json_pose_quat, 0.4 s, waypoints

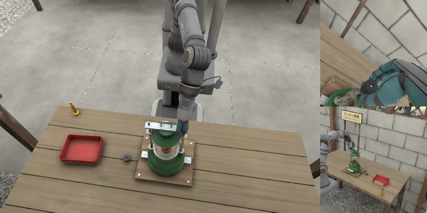R 546 57 291, -2 1 -100, 97 -24 -2, 32, tips 12 17 105, 18 61 106, 4 62 105. Base. Camera 907 44 868, -59 -11 -80, -15 99 -2
{"arm": {"position": [0.546, 0.057, 0.291], "rotation": [0.009, -0.787, -0.617, 0.004], "gripper": 0.032, "thumb": [0.012, 0.017, 0.105], "index": [0.018, 0.061, 0.106], "middle": [0.004, 0.062, 0.105]}, "base": [0.000, 0.000, 0.000]}

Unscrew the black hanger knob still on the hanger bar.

{"arm": {"position": [0.550, 0.055, 0.293], "rotation": [-0.002, -0.991, -0.136, 0.001], "gripper": 0.024, "thumb": [0.012, 0.023, 0.104], "index": [0.018, 0.055, 0.105], "middle": [0.004, 0.057, 0.105]}}
